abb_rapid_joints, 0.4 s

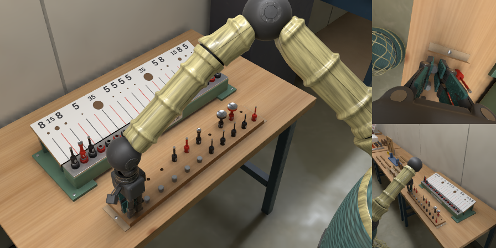R joints 125 5 47 98 -51 -53 -10, 699 115 49, 0 1 -100, 97 -24 0, 13. Torso joints 521. Base. Camera 219 600 1043, 37 -61 -70, -85 -53 0
MoveAbsJ [125.4,4.7,46.8,98.0,-51.5,-52.9,-10.1], vmax, fine, tool0;
g_MoveTo 13.2;
Set_torso [520.8];
Set_base [0.0,0.0,0.0];

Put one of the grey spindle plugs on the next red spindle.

MoveAbsJ [128.3,7.2,49.8,96.0,-48.9,-59.0,-13.1], vmax, fine, tool0;
g_MoveTo 0.4;
